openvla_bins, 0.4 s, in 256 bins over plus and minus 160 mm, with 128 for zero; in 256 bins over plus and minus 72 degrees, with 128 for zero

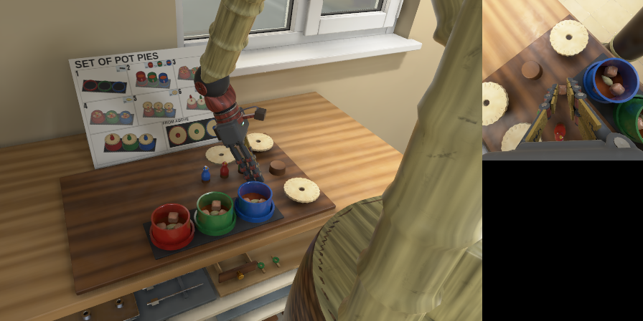R 37 34 972, 38 79 48, -21 58 -79, 19. Base. Camera 651, 6 -80 -59

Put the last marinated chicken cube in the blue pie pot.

130 104 102 128 136 138 33 128 128 128
